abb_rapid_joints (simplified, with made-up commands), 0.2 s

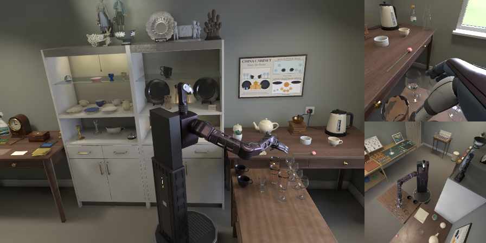R joints 42 66 -43 83 57 -40 70, 592 -398 923, 39 45 -80, 75 -66 0, 81, tips 12 -12 102, 18 88 105, 4 91 104, -11 92 102, -24 89 85. Torso joints 659. Base. Camera -909 -1330 1790, 54 76 -35, 80 -60 -6
MoveAbsJ [41.5,65.7,-43.2,83.0,57.2,-40.4,70.4], v10, fine, tool0;
g_MoveTo 80.6;
Set_thumb [12.2,-12.0,102.1];
Set_index [17.6,88.0,104.6];
Set_middle [3.6,91.1,104.0];
Set_ring [-10.8,92.0,101.5];
Set_little [-23.7,89.4,84.8];
Set_torso [658.6];
Set_base [0.0,0.0,0.0];

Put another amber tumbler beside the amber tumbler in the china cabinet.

MoveAbsJ [39.3,60.4,-43.9,77.5,51.8,-36.5,71.7], v300, fine, tool0;
Set_thumb [12.3,-11.9,102.1];
Set_index [17.8,91.3,103.1];
Set_little [-23.8,89.6,85.0];
Set_base [0.0,-0.1,0.0];
